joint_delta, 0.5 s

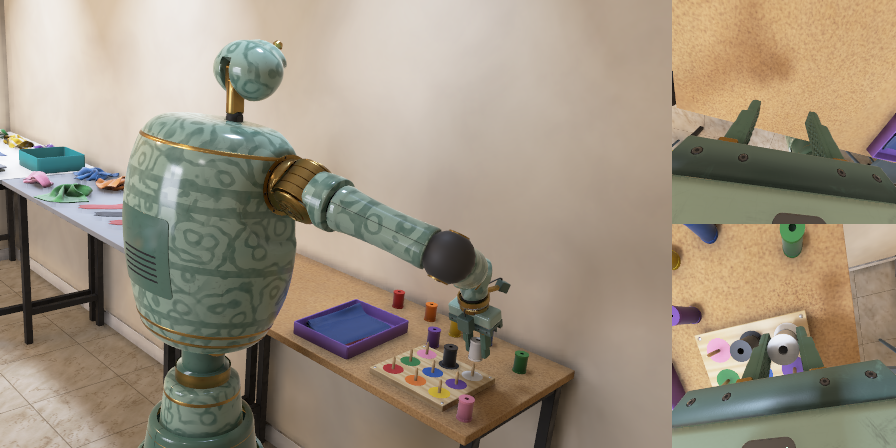R joints 49 79 -68 107 79 -61 52, 439 -438 67, 33 0 -94, 0 -100 0, 32. L joints 50 67 -49 120 114 -117 -90, 395 332 156, 1 -1 -100, 10 -100 1, 60. Torso joints 349. Base. Camera -836 -1204 754, 69 67 -28, 71 -70 8

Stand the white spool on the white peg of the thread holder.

R493499497497491510500495 B500500500
